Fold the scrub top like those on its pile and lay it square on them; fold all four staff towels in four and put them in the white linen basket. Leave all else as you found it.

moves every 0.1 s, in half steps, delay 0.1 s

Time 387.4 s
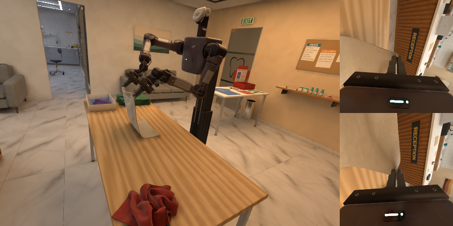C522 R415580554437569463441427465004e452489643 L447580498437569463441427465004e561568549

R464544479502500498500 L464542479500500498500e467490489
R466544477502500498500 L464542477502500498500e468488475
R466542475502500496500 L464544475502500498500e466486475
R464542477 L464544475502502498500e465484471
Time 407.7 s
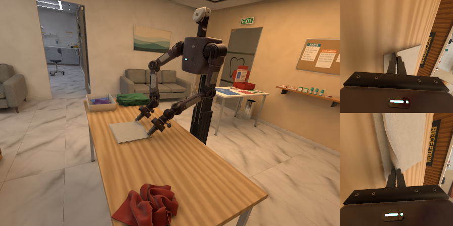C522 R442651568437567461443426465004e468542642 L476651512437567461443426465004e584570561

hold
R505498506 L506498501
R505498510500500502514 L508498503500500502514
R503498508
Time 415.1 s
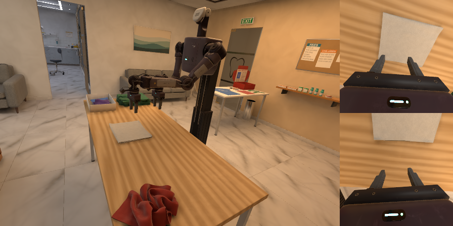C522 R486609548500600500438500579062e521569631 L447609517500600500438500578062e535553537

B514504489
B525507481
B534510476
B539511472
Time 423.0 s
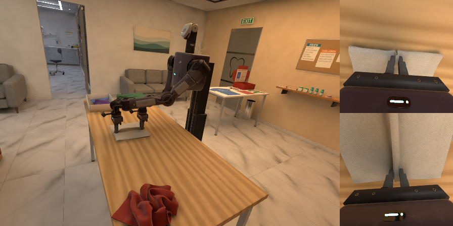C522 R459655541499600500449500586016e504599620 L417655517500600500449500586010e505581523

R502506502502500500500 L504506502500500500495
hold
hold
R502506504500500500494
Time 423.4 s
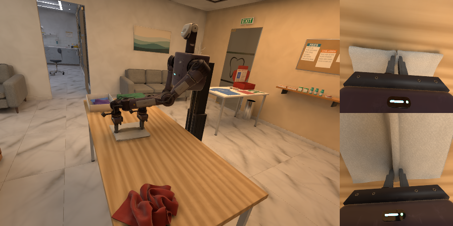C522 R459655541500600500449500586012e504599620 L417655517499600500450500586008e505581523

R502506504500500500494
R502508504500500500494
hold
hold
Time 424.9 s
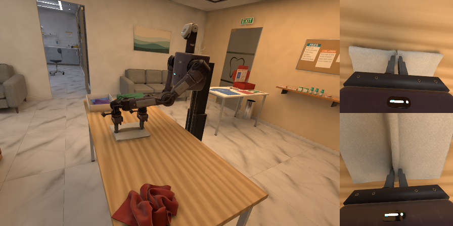C522 R459655541499600499449500586011e504599619 L417655517499600499450500586008e505581523

hold
R504506502502500498500e487494485
Re483492485
hold
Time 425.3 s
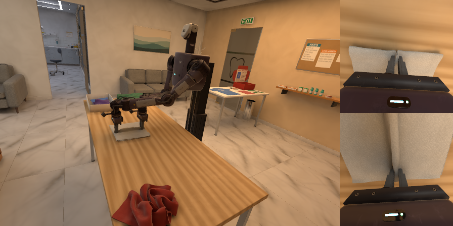C522 R459655541499600499449500586011e501598616 L417655517499600500450500586008e505581523

hold
hold
R502502504 L504500500
R502490504e494482499 L504488500e496480498
R504474502e492464499 L504474502e494460499
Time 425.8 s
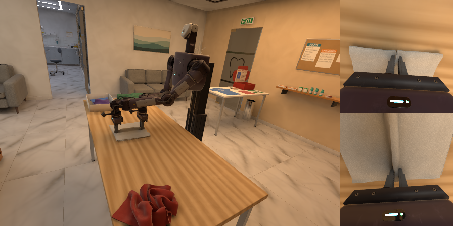C522 R459655541500600499449501586011e501597616 L417655517500600500450500586008e505580523

R502458502e496454496 L504456502e494452499
R502446502e501456494 L504444502e498454500
R504446502e501456494 L504446502e496454500
R502452502e497456494 L504450502e492452501
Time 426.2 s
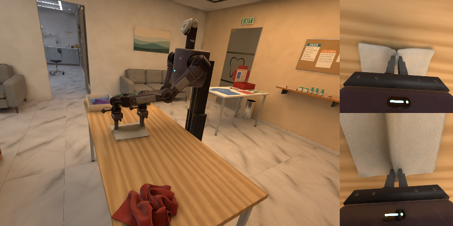C522 R459647541500600500449500586010e502590616 L417647517500600500450500586008e506574523

R500458502e496456496 L502456502e492450499
R500458500e496456496 L502458500e492450499
R502458502e496456496 L502458500e492450499
R502458502e494458499 L504458502e492452499
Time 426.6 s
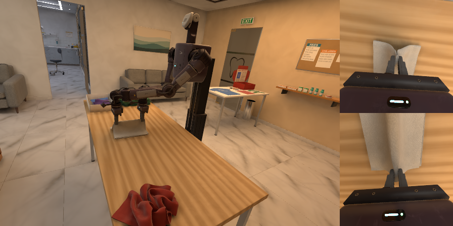C522 R459636541500600500449500586010e502578615 L417636517500600500450500586008e506562523

R502458502e496458498 L504458502e492452499
R502462502e494458499 L504460502e492452501
R502472502e488456501 L502470500e488448499
R500484502e488472501 L502484502e488464499
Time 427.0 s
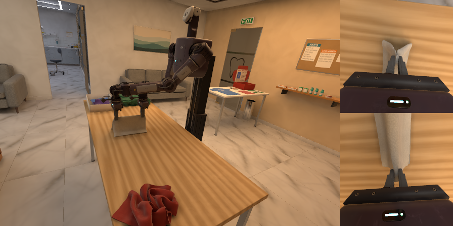C522 R459628541500600500449500586010e502571616 L417628517500600500450500586008e506555523

Re494492497 Le492484499
R502500502
hold
hold
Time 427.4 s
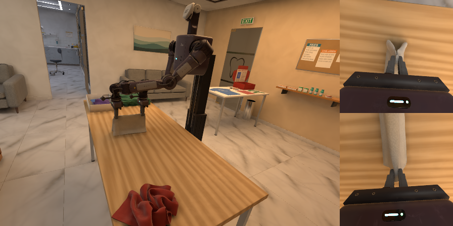C522 R459626542500600500449500586010e501568616 L417626517500600500450500586008e505552523

hold
hold
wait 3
Re504502502
hold
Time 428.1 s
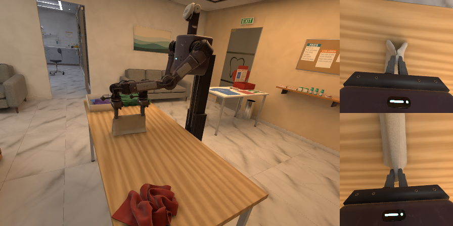C522 R459626541500600500449500586010e502568617 L417626517500600500450500586008e506552523

Re507502507
hold
R500496504e507502505 L502494500500498500500
R493478509500492502500e508502503 L506478495500490500500
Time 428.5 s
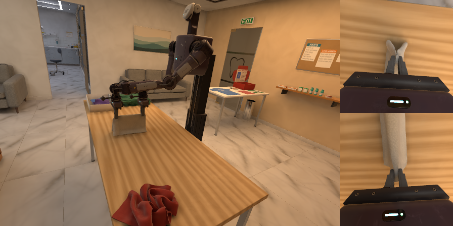C522 R459626541500600500449500586010e503569618 L417626517500600500450500586008e506552523

R489464517500482502500 L507464491502480500500
R482472528502476502500 L505472493502474500500
R475490534502474502500 L502488500502472500500
R467498539502472502500 L500498502500472500500
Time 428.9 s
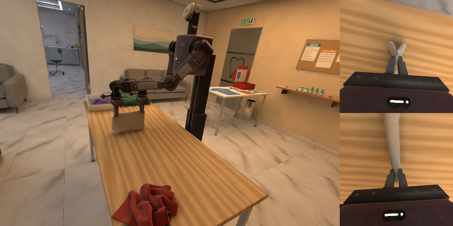C522 R457621545499600500440500580010e505569619 L417621515500600501439499579008e507553523

R465498539502472502500 L500498502500470502500
R465498533504470502500 L504498498502468504500
R466498527505468506500 L509498493505466506500
R464498521505466508500 L511498489505466506500
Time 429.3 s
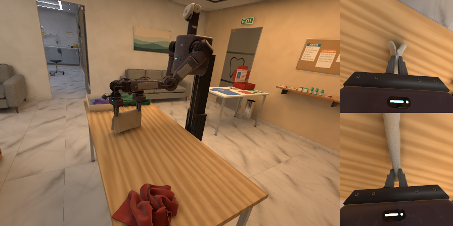C522 R448621553498600502422497562010e503570621 L417621515498600502421497562008e509555525

R462498519505466506500 L511498487503466506500
R459498518505468506500 L507496491503468508500
R459498516503472508500 L506496495503470510500
R459494514503474510500 L504496498503472510500
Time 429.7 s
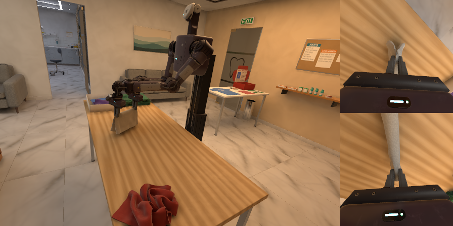C522 R439621557492600504409491541010e497569622 L419621512492600504409491541008e513558526

R459492514503472510500 L502494498503472510500
R459492510503472510500 L500492498503472510500
R455492510503474510500 L500490498503472508500
R451488510501474510500 L498488500503472510500
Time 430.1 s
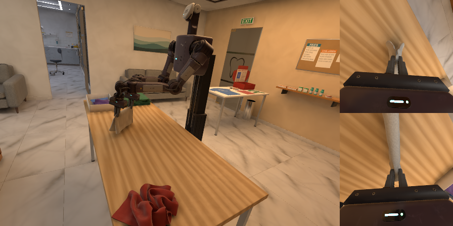C522 R429620559484599504404484521010e489567625 L419620512484599503403484521008e516560528

R449486511499472510500 L496486502501472512500
R447482511499472512500 L495484507499472510500e510506499
R445478509499472512500 L491478509499472510500e505504493
R442476505501472512500 L489478507501470512500e504502496
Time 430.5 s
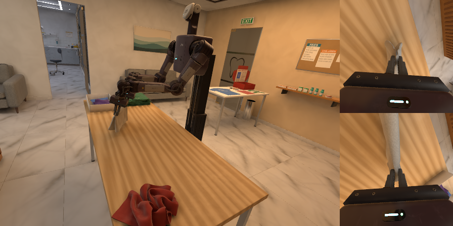C522 R417617562476597500403476500009e481564629 L417617512477597500403477500008e520562529

R442476503501474510500 L489476507501472512500
R444478499499476510500 L486478505499474510500
R446478497497476510500 L486478503497476510500
R447476495497476510500 L484478503497476510500
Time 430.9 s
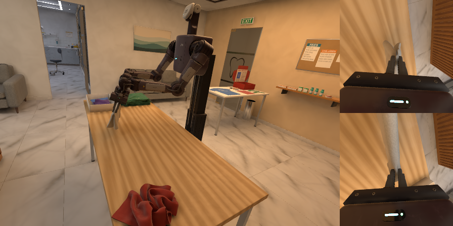C522 R404612562470595494407469482008e471559632 L414612514470595494407469481008e520563529

R447476493497478510500 L484478501497476510500
R447476491497478510500 L482476502497476510500
R447474489497476508500 L482474500497476508500
R449470488497478508500 L482470502499478508500
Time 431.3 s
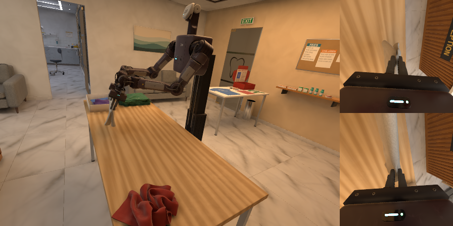C522 R392608560465593487413462467008e463553634 L409608514465593486414462466008e518561528

R449466488497480508500 L480468502499480506500
R451462488497480506500 L480464502497480506500
R453458486497480506500 L480460502497478506500
R452456484497480506500 L480456500497478506500
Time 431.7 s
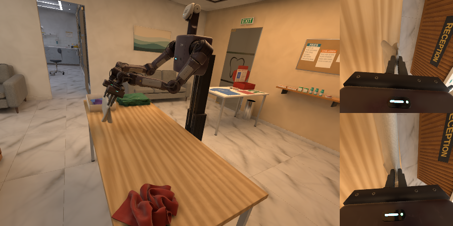C522 R381602558463591480420458456008e458548632 L405602515464591480421458456008e514559527

R456458484499480506500 L482458500497482506500
R475470490498488504500 L490472501498488504500
hold
L504496500
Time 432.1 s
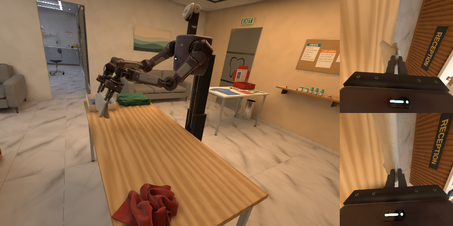C522 R371594555463589473428455448008e452541629 L400594515464589473428455447008e508554525

hold
R504498500
hold
L504498498
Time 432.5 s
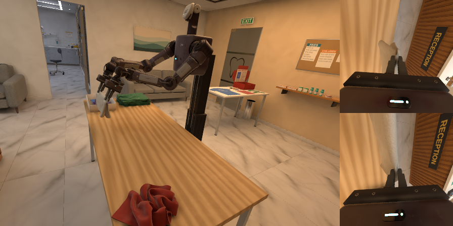C522 R372594555463589473428455448008e452541629 L401594515464589473428455447008e508554525

hold
hold
L504498498
hold
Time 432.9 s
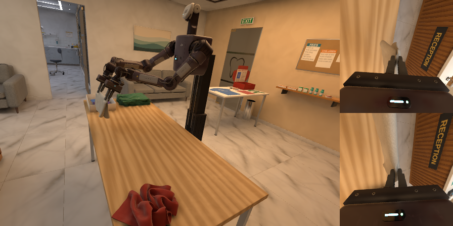C522 R372594555463589473428455448008e452541629 L401594515464589473428455447008e508555525

hold
hold
hold
hold
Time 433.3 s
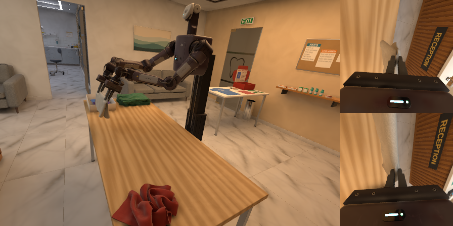C522 R372594555463589473428455448008e452541629 L401594515464589473428455447008e508555525

hold
hold
hold
hold
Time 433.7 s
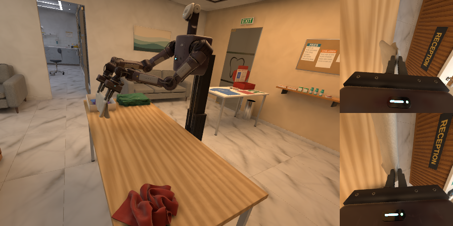C522 R372594555463589473428455448008e452541629 L401594515464589473428455447008e508555525

hold
hold
hold
hold
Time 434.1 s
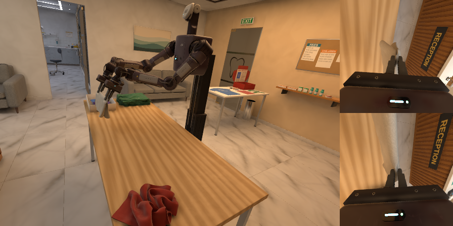C522 R372594555463589473428455448008e452541629 L401594515464589473428455447008e508555525

hold
hold
B501497500
B502491499
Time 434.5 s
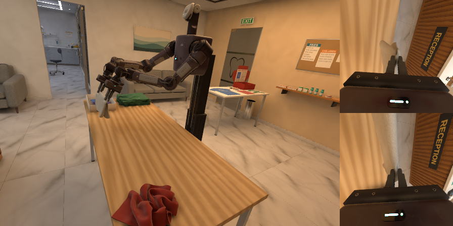C522 R372594555463589473428455448008e452541629 L401594515464589473428455447008e508555525

R502498502500498500500 B503484498
B503477497
B505470496
B506464495
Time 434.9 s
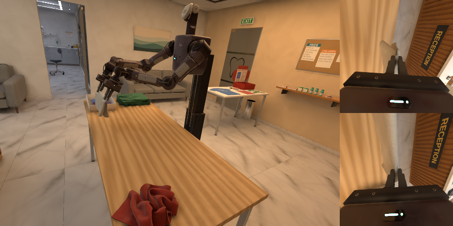C522 R368594560463589474428455448008e449541635 L397594520463589474428455447008e505555531

L502496504 B507459494
R502498502 B507454493
B508450493
B509446493
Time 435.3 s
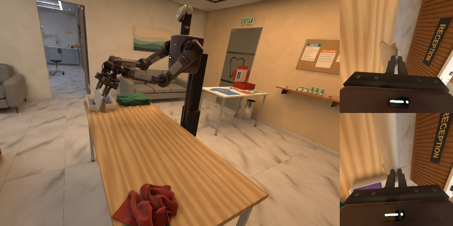C522 R357594582463589474427455449008e438541657 L385594542463589475427455449008e491555552

B509443492
B509441492
B510440491
B510439491
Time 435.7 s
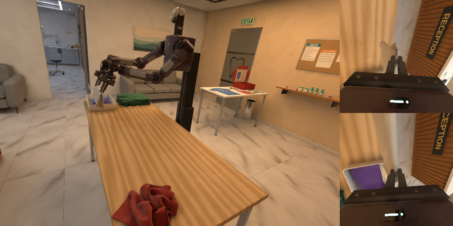C522 R345594606462589475426455451008e429541676 L372594564462589475426455450008e480555570

B510439492
B510440492
B509442492
B509445492
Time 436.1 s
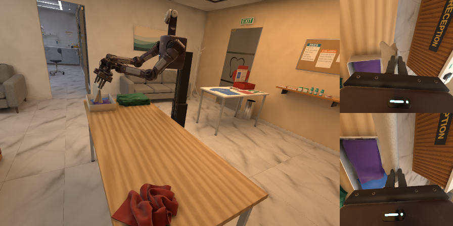C522 R331594634462589476424455453008e417541702 L357594592462589476425455452008e466555595

B508448493
B508452493
B507456494
B507462495
